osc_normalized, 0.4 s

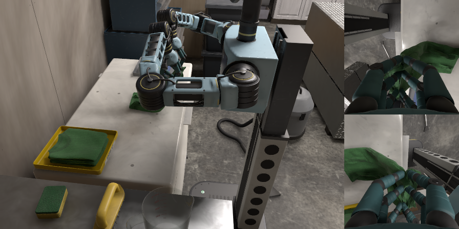R 320 -178 194, -22 14 -96, -97 0 23, 1, tips 18 -1 129, 19 17 130, -19 14 131, -19 -1 131. L 320 -66 193, -23 -14 -96, 97 0 -23, 0, tips 18 10 131, 19 -6 132, -19 -5 132, -19 5 132. Base. Camera 193 983 764, 10 -80 -59, -99 -13 1

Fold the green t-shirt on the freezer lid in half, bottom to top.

[0.216, -0.004, -0.147, -0.005, 0.061, 0.001, 1.00, 0.000, 0.000, 0.000, 0.000, 0.000, 0.000, 0.000, 0.000, 0.000, 0.000, 0.000, 0.000, 0.226, -0.001, -0.148, -0.004, 0.059, -0.001, 1.00, 0.000, 0.000, 0.000, 0.000, 0.000, 0.000, 0.000, 0.000, 0.000, 0.000, 0.000, 0.000, 0.000, 0.000, 0.000]
